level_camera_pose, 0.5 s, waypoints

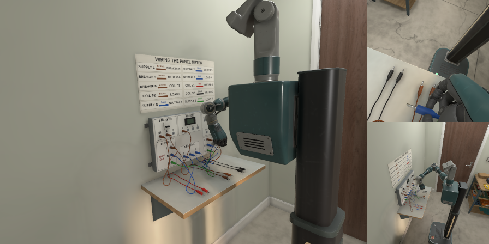R 183 297 1027, -5 86 52, 51 46 -72, 1, tips 16 35 106, 19 56 108, 6 45 62, -10 43 55, -22 42 51. Base. Camera 474, -1 15 99, 100 6 0
R546574507495586552551546428001t500500500i500500500m500500500r500500500l500500500 B500500500

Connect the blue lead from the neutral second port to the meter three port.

R532565509468583546580549467000t502511494i503489493
